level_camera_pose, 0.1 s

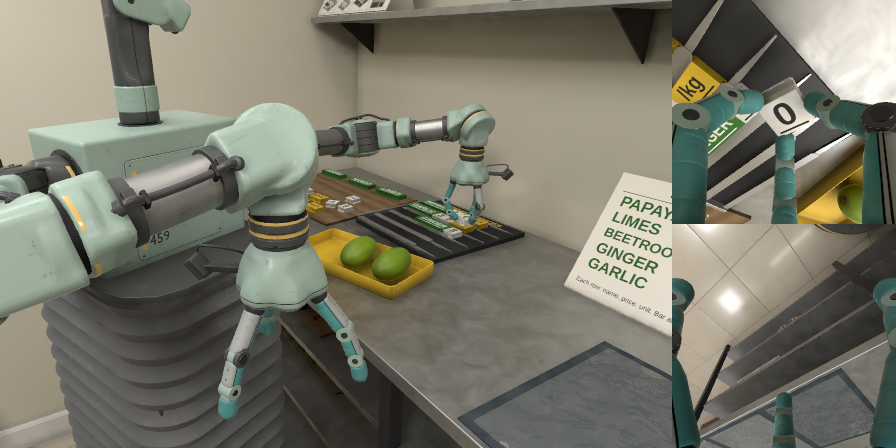R -57 336 445, 0 100 1, 61 0 79, 142, tips 0 -82 147, 71 41 147, -71 41 147. L 334 426 1168, 1 100 1, 29 0 -96, 38, tips 0 27 146, 24 -13 146, -23 -12 146. Base. Camera 523, 0 36 93, 100 0 0
R486584361500600501561500579142t500500500i500500500m500500500 L584607542501600501529500404038t500500500i500500500m500500500 B500500500

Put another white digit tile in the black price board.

R486584362500600500561500579142 L583607542501600500529500404023t500494498i489504496m510504496 B505494486
